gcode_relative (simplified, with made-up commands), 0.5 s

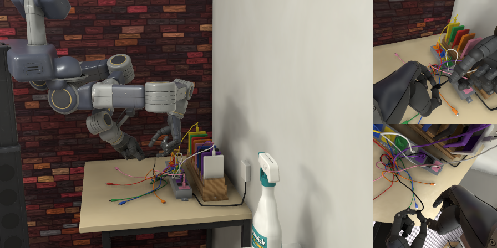R 388 -165 187, -80 18 -57, 45 -45 -77, 17, tips 15 24 124, 15 69 125, 6 44 74, -10 40 66, -21 39 59. L 355 -134 142, 52 -35 -78, -41 -90 13, 2, tips 17 -34 106, 18 -57 108, 6 -45 63, -10 -43 55, -22 -42 50. Base. Camera -228 -1751 739, 41 88 -26, 91 -42 -1

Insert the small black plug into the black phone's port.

T1 G91 G1 X-20.8 Y25.7 Z-25.4 A0.1 B-3.2 C-3.5 S10.1
T1 M100 (thumb) 0.0 2.8 0.1
T1 M100 (index) 0.3 -3.6 0.1
T1 M100 (middle) 0.1 -0.3 1.1
T2 G91 G1 X0.1 Y0.2 Z0.0 A0.0 B0.0 C0.0 S0.0
